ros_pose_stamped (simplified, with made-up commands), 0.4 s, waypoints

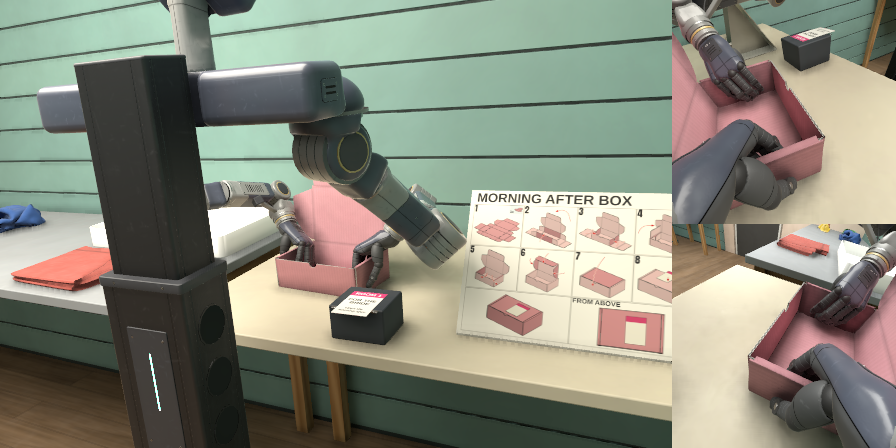R 460 -79 25, -39 0 -92, 6 100 -2, 5, tips 18 38 124, 21 58 125, 4 58 125, -12 66 121, -29 55 110. L 489 153 27, -43 7 -90, 14 99 1, 7, tips 14 -35 124, 21 -55 124, 4 -58 123, -12 -58 121, -28 -61 109. Base. Camera -766 -640 532, 86 44 -25, 44 -90 -8
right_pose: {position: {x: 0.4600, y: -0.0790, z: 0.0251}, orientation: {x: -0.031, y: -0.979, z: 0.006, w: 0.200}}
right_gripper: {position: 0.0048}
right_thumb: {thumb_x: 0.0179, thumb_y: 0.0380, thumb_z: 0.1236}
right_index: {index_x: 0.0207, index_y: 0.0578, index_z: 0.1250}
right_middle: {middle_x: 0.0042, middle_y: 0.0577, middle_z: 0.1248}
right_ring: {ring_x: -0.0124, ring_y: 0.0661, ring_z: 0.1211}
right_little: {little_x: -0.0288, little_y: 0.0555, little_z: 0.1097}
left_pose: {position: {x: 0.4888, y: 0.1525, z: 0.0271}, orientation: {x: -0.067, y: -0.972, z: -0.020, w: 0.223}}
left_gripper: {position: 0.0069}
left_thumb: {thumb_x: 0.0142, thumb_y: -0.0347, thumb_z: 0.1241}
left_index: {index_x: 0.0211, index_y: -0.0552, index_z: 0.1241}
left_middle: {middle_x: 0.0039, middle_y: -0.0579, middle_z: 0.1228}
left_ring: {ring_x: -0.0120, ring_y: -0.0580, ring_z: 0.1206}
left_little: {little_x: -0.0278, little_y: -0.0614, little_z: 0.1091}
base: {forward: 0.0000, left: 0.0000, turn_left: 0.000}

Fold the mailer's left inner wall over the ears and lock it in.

right_pose: {position: {x: 0.4600, y: -0.0790, z: 0.0251}, orientation: {x: -0.030, y: -0.979, z: 0.004, w: 0.200}}
right_gripper: {position: 0.0000}
right_thumb: {thumb_x: 0.0186, thumb_y: 0.0490, thumb_z: 0.1195}
right_index: {index_x: 0.0208, index_y: 0.0501, index_z: 0.1218}
right_middle: {middle_x: 0.0038, middle_y: 0.0547, middle_z: 0.1241}
right_ring: {ring_x: -0.0118, ring_y: 0.0663, ring_z: 0.1210}
right_little: {little_x: -0.0288, little_y: 0.0552, little_z: 0.1096}
left_pose: {position: {x: 0.4915, y: 0.1561, z: 0.0191}, orientation: {x: -0.056, y: -0.962, z: -0.028, w: 0.266}}
left_gripper: {position: 0.0000}
left_thumb: {thumb_x: 0.0157, thumb_y: -0.0502, thumb_z: 0.1188}
left_index: {index_x: 0.0209, index_y: -0.0521, index_z: 0.1230}
left_middle: {middle_x: 0.0039, middle_y: -0.0592, middle_z: 0.1235}
left_ring: {ring_x: -0.0120, ring_y: -0.0577, ring_z: 0.1205}
left_little: {little_x: -0.0272, little_y: -0.0613, little_z: 0.1090}
base: {forward: -0.0003, left: -0.0003, turn_left: -0.001}
